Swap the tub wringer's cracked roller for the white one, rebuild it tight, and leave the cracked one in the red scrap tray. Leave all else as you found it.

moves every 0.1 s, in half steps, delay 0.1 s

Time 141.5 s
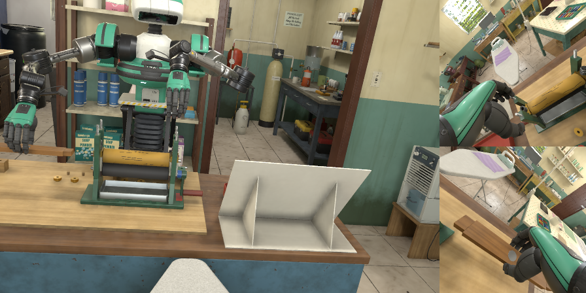C518 R359618531500600500512500401034t516522624i521571625m504571625r487571622l472567609e324564633 L463578558500600500487500599055t515485624i521417625m504413625r488412622l472411609e521553633

R492598496 L420538464i500497500e433510465
R496592498 L431544469m500501500
R497578499 L443542476
R498568501 L451540480
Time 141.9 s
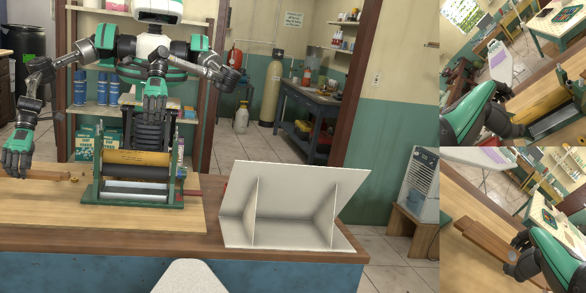C518 R357638530500600500511500401034t516522624i521571625m504571625r487571622l472567609e328570632 L447585551500600501487499599064t515493625i521414626m504413625r488412622l472411609e509555627

R500556500 L458534485
R500548500 L465530487
R500536500e515506490 L473524489
R501526502t499524493i500486496m500493498r500496499e510504493 L480518492
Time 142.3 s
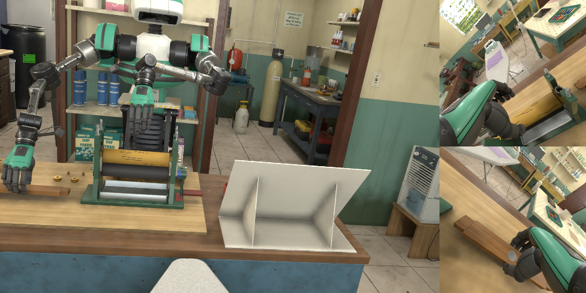C518 R357649530500600500511500401034t516522624i521571625m504571625r487571622l472567609e332574631 L439592548500600500487500599064t515493625i521414626m504413625r488412622l472411609e501557626

R500516500t500509498i500494499m500497499r500499500 L489510495
R501510502t500499500i500501500m500501500r500501500
Rl500502500 L500500500
R501502502501500502500t500499500i500502500m500502500r500502500l500503500
